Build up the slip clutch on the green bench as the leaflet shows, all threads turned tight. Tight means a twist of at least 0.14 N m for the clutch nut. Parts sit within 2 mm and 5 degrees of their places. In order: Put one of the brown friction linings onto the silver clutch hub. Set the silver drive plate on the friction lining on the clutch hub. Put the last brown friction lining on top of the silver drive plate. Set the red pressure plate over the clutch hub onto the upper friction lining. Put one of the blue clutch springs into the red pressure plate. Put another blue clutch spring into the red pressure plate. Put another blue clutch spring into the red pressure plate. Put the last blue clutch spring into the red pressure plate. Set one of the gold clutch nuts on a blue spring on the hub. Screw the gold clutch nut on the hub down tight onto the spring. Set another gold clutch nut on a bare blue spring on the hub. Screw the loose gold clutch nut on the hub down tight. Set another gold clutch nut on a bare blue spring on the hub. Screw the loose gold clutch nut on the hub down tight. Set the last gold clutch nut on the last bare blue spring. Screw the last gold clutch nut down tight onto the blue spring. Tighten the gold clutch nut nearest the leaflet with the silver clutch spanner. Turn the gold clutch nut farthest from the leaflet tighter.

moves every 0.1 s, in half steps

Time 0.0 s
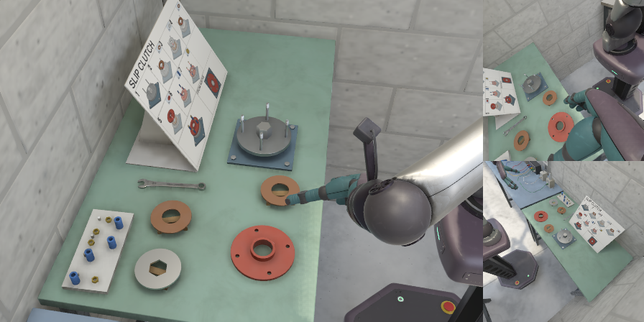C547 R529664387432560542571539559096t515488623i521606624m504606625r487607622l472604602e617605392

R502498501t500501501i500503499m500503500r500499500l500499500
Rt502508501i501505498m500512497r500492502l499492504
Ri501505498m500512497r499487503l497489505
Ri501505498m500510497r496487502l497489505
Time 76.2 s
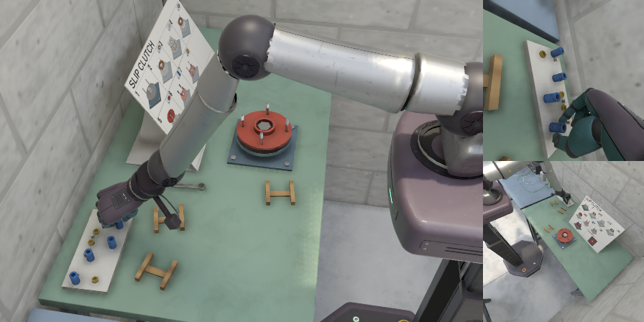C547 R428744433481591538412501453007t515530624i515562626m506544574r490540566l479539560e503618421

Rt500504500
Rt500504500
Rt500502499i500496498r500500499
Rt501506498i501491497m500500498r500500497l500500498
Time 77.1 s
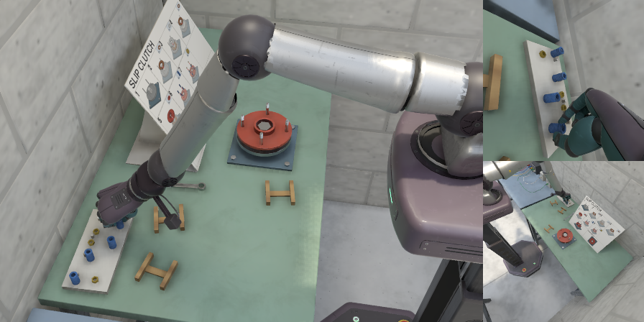C547 R428744433481591538412501453004t515532624i516558625m507544569r490540561l479540555e503618421

Rm500500497r500500497l500500498
hold
R505486503m500500497r500501498l500501498
R510462508
R528442527495500505500
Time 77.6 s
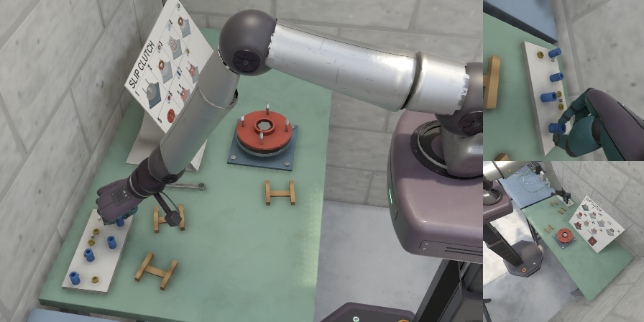C547 R429741434481591538412501453004t515532624i516558625m507544566r490541558l479541553e504616422

R555436554484502512500m500500499r499501499l500501499
R580442579477504517500
R596450594472504520500
R603456597470504521500
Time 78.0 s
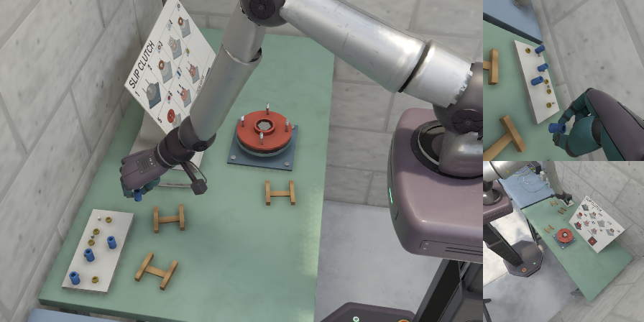C547 R439732445474592529411489455004t515532624i516558625m507544565r490541557l478541552e512606439

R605460596472504520500
R605464596477506515500e594482625
R604468594486512509500e583476591
R604472594493516504500
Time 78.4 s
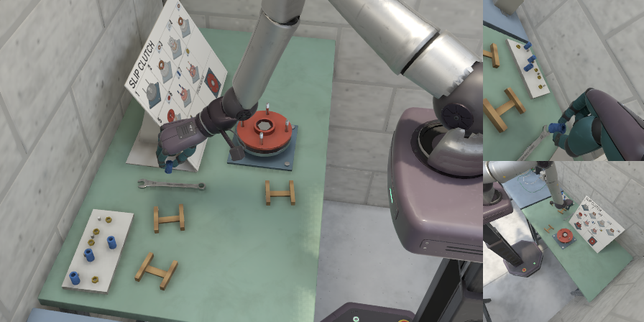C547 R456726461465592517412474461004t515532624i516558625m507544565r490541557l478541552e527601461

R604476592498518500500
R602478595502520500500
R602478595504520499500
R602478595503520497500
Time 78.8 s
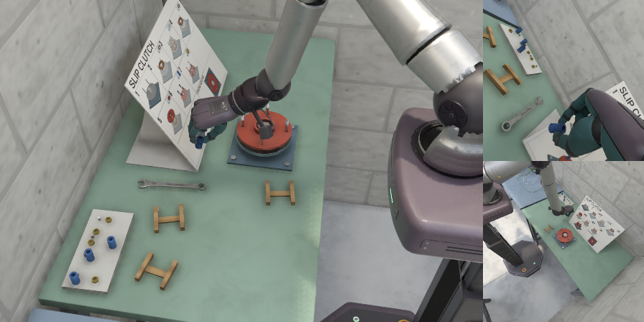C547 R476721479468592522407474472004t515532624i516558625m507544565r490541557l478541552e537596468

R604480594503520497500
R602482595505522493500
R600486593509526486500
R598488594512528479500
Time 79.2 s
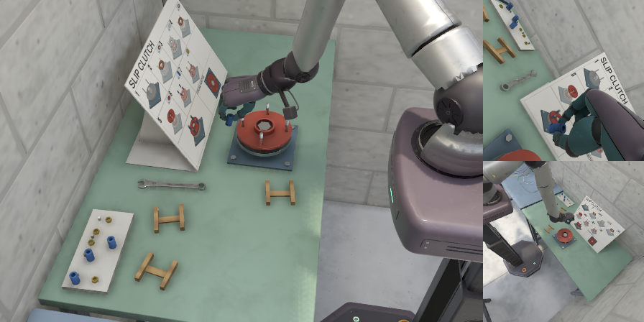C547 R494719496476593529403480485004t515532624i516558625m507544565r490541557l478541552e546591471

R597492592515530474500
R592494587516532472500
R584498578516532472500
R569502565513528477500
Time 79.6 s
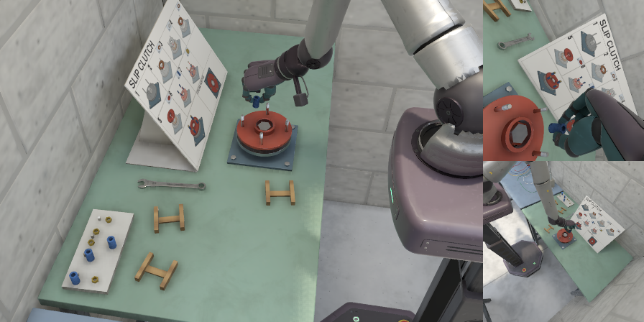C547 R510718511497592540400496502004t515532624i516558625m507544565r490541557l478541552e547587469

R556512551509518486500
R540514534
hold
R510502506
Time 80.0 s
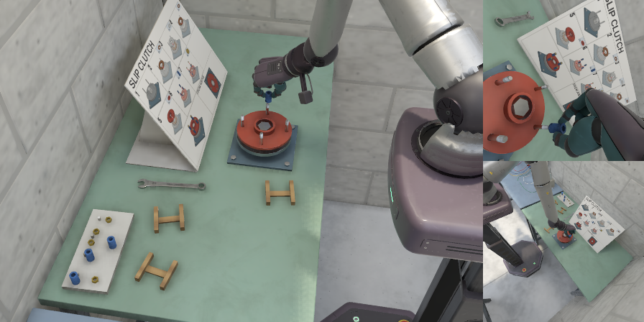C547 R516720517503591542400500507004t515532624i516558625m507544565r490541557l478541552e547588470

hold
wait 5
R501498496
hold
hold
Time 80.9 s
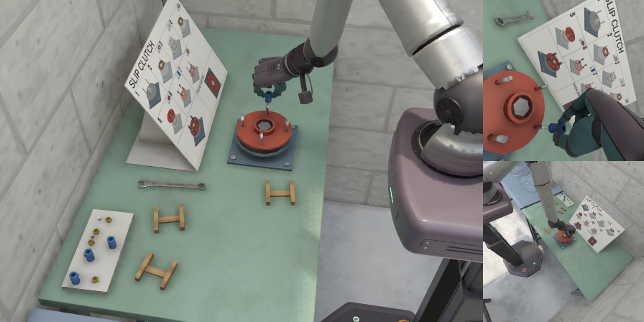C547 R516720517503591542400500507004t515532624i516558625m507544565r490541557l478541552e547588470

hold
R502502498
R502506498502500498500
R502508498
R502510498
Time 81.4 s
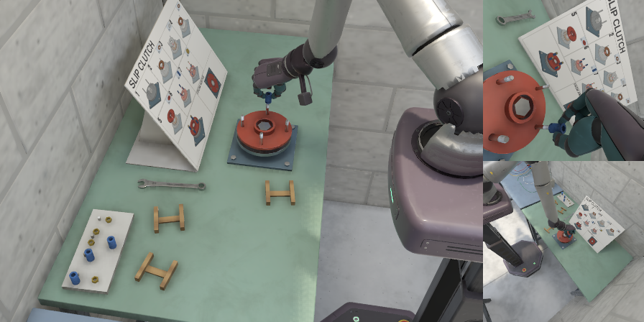C547 R516721517504590543400501507004t515532624i516558625m507544565r490541557l478541552e546589470

R502512498
R502514498
R502520498
R502528498
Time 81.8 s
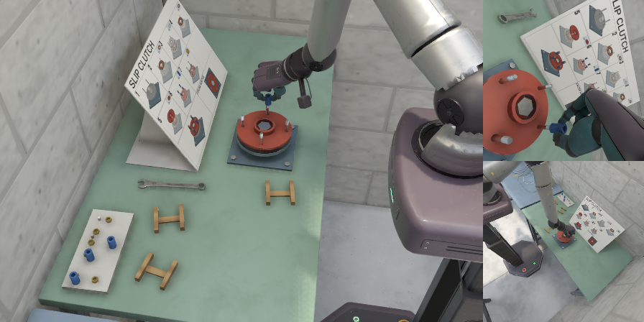C547 R516723517504590543400501507004t515532624i516558625m507544565r490541557l478541552e545591470

R502536498
R503536497t502508498i501494499r500501500
R503528497
R503522495
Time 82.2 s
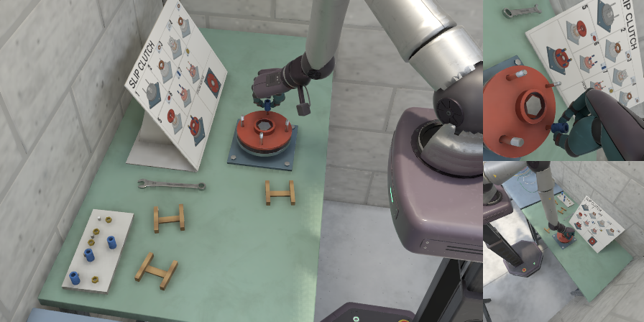C547 R516729517504590543400501507004t514532624i516559626m507544565r490542557l478541552e543596472

R503514495
hold
R501502496t502505499
Rl500500501
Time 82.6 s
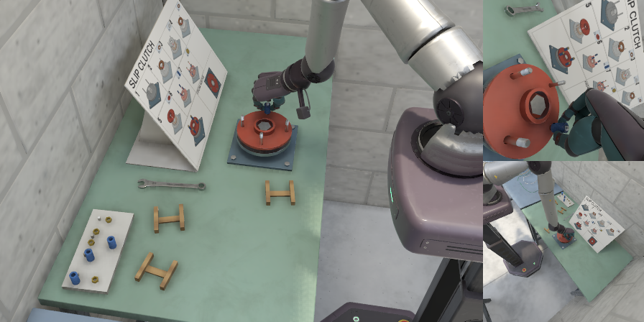C547 R516731517504590543400501507004t515533624i516560626m507544565r490542557l478541552e542598473

Rt502504499i501493498m500500501r500500501
Ri501494498l501499501
Rm500500502r500500501l501499501
Rt501504499r500499501
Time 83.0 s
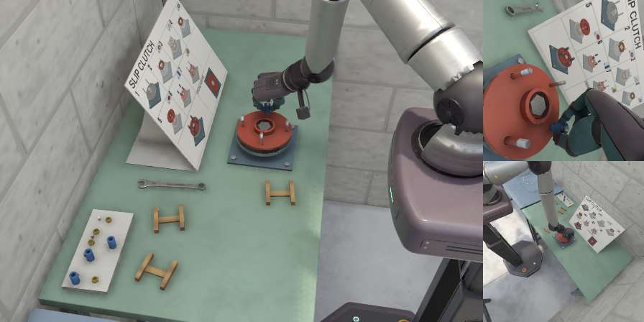C547 R516731517504590543400501507004t515532624i516560626m507544566r490542559l479541553e542598473

Rt500502499i500497499
Rt500501500i500500501m500500499r500500499l500501500
Rt500498500i500502500r500501499
Rt501496500i500504500
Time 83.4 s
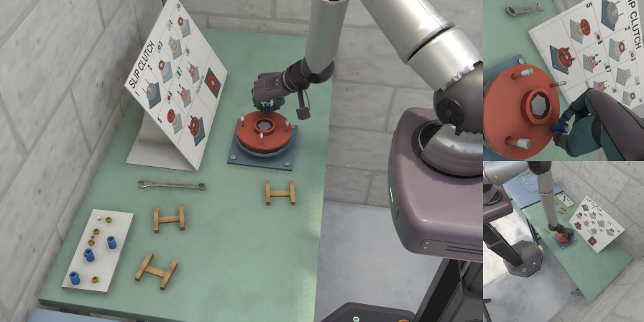C547 R516732517504590543400501507006t515532624i515561627m507544566r490542559l478541553e542598473

Rt500492500i499509499m500500502r500500502l500499501
R502498500i499508499m500501503r500500503l500499502
Rt500498500i500504499m500500504r500501504l501498503
Rt500501500m499501504r500500503l501499503
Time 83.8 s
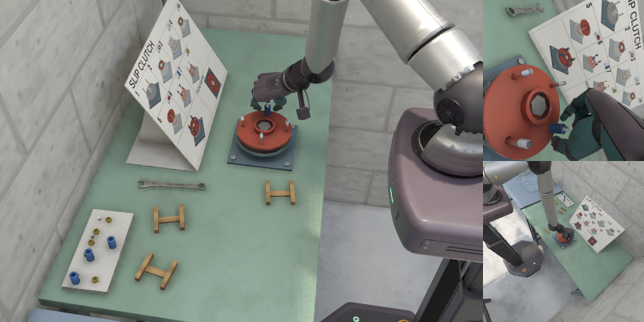C547 R516731517504590543400501507017t515525624i515569625m507544569r490542561l478540555e542598473

Ri500499500m499500502l501499504
Rm500500502r500500502
Rm500500502r500500502l500500502
Ri500499500m500500502r500499501l500500501
Rm500500502r500499501
hold
R502494498t500499500i499500500r500499501
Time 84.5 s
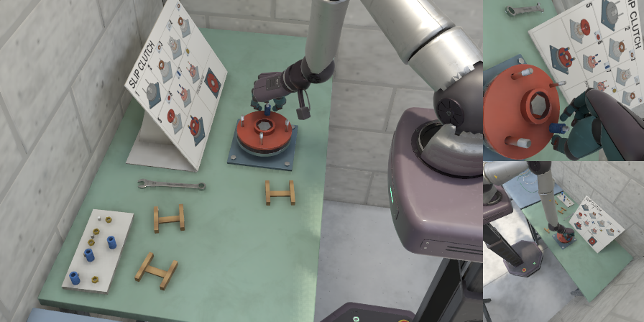C547 R516731517504590543400501507014t515526624i515568626m506544573r490541565l479539559e542598473

R496474493i500501500m500499501
R488454482498498502500r500499501
R464448455494488510500
R441458427490478519500
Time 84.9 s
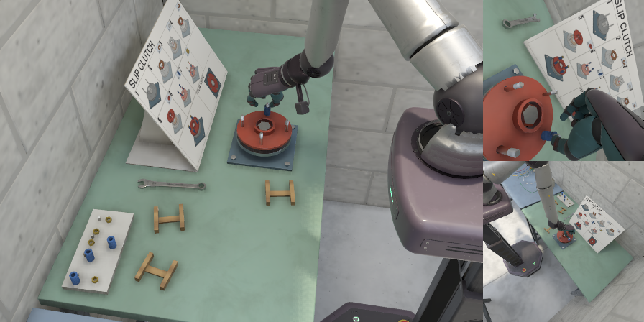C547 R512725513500591541400498504015t515525624i515569626m506543574r490540566l479539560e543593471

R421474407485470526500
R410484397484466528500
R407490391483466526500e500514508
R405494390485466524500i500499500e491520506
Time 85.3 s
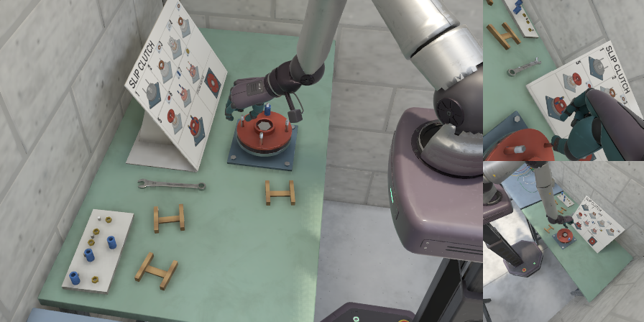C547 R496722495479593531403483485015t515525624i515569626m506543574r490540566l479539560e544592471

R402498388488470519500
R400502388490472512500
R400508387493474506500
R402510386497476503500
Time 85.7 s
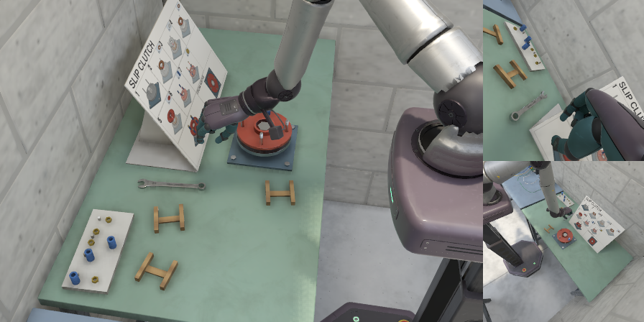C547 R478723476468592521408475471015t515526624i515568626m506543574r490540566l479539560e538595468

R402510388497476503500
R402512388497478503500
R400512388497476503500
R400514387498478500500
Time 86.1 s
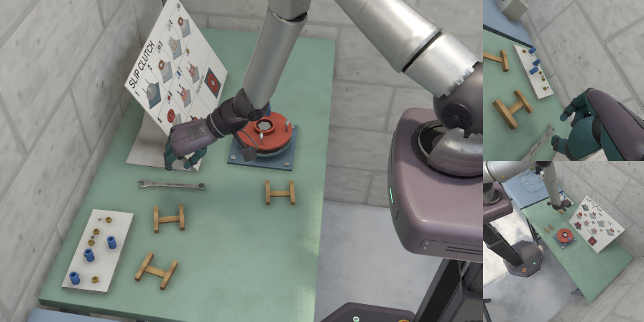C547 R460725456465592515413474459015t515526624i515568626m506543574r490540566l479539560e528600462

R400518387507482494500
R400522387516488490500
R399526385526490486500
R402528386529492483500
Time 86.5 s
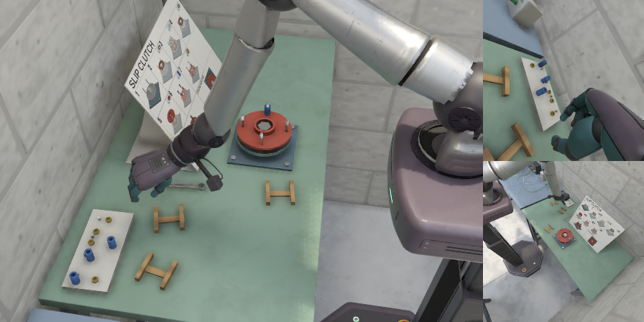C547 R443730438469593521415483450015t515526624i515568626m506543574r490540566l479539560e516604447

R407528393529492483500
R418526403529494483500
R434528422522494489500
R452528441513496493500
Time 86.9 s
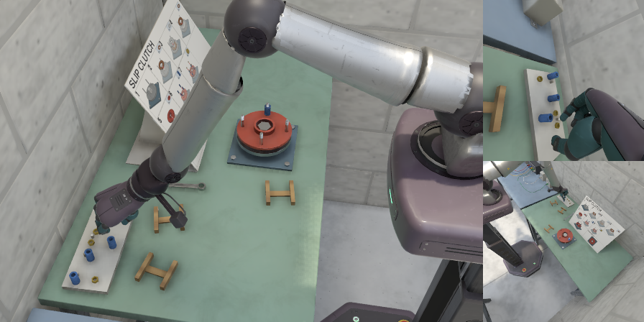C547 R429735422477591534417499445015t515526624i515568626m506543574r490540566l479539560e506608422

R474522467
R489510486502500500500
hold
hold
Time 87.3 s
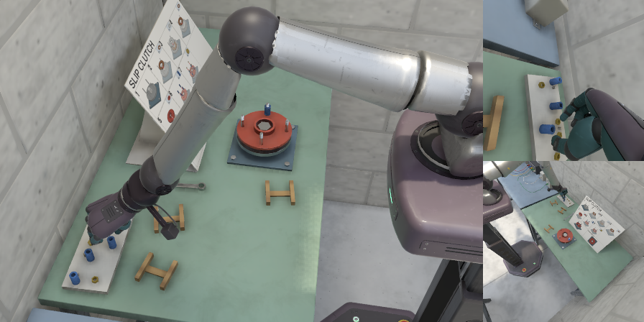C547 R427737419477591535417501445015t515526624i515568626m506543574r490540566l479539560e504612417

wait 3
R503500503
R503500505
hold
hold
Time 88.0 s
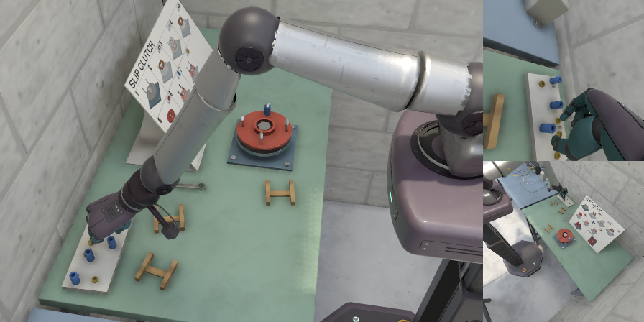C547 R427737419477591535417501445015t515526624i515568626m506543574r490540566l479539560e504612417

hold
R501514504
R501528504
R501536504
R500532502
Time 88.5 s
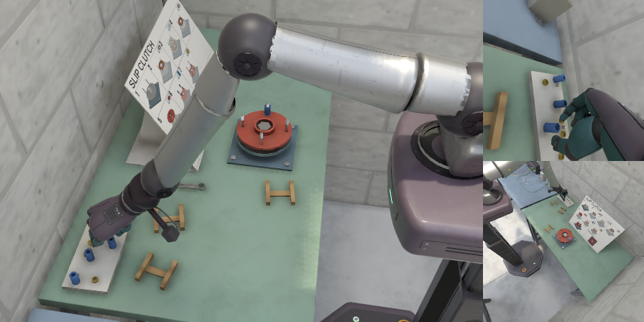C547 R426741420477591535417501445015t515526624i515568626m506543574r490540566l479539560e503616417

R502522502
hold
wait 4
R502498500
R502496500
